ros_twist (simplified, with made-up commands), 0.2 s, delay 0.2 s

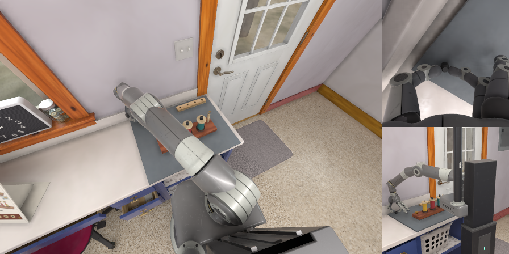R 707 325 804, -4 -5 -100, -63 -77 7, 13, tips 0 -20 158, 30 114 165, 0 16 160, -30 112 167. Base. Head -15 56. Camera 9 139 1662, 55 -14 -82, -25 -97 0

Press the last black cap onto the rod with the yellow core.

twist: {linear: {x: -0.090, y: -0.091, z: 0.158}, angular: {x: 0.00, y: -0.01, z: -0.05}}
gripper: {position: 0.000}
thumb: {thumb_x: 0.000, thumb_y: 0.005, thumb_z: 0.001}
index: {index_x: 0.000, index_y: -0.020, index_z: 0.016}
middle: {middle_x: 0.000, middle_y: -0.010, middle_z: 0.000}
ring: {ring_x: 0.000, ring_y: -0.017, ring_z: 0.015}
cmd_vel: {linear: {x: 0.000, y: 0.000}, angular: {z: 0.00}}
head: {pan: 0.00, tilt: 0.00}
